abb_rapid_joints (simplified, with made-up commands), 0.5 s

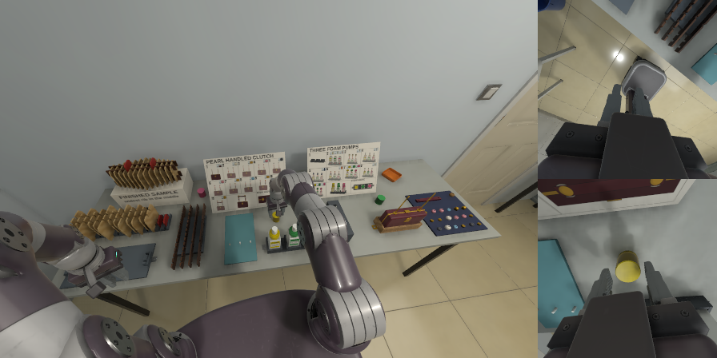R joints 1 72 19 52 0 37 0, 565 -193 57, 1 0 -100, 0 -100 0, 54. L joints 36 -2 38 109 0 35 -18, 305 363 300, 0 0 -100, 31 -95 0, 22. Torso joints 819. Base. Camera 21 -18 915, 67 -17 -73, -24 -97 0
T_ROB_R: MoveAbsJ [0.5,72.0,18.8,51.6,0.2,37.1,-0.5], v10, fine, tool0;
T_ROB_R: g_MoveTo 53.5;
T_ROB_L: MoveAbsJ [35.6,-1.7,38.2,109.0,0.3,34.7,-18.0], v10, fine, tool0;
T_ROB_L: g_MoveTo 22.0;
Set_torso [818.9];
Set_base [0.0,0.0,0.0];

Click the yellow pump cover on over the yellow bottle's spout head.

T_ROB_R: MoveAbsJ [0.5,78.2,17.6,47.2,0.2,36.4,-0.4], v80, fine, tool0;
T_ROB_L: MoveAbsJ [35.7,-1.7,38.2,109.1,0.3,34.6,-18.0], v10, fine, tool0;
Set_base [0.1,-0.1,0.0];
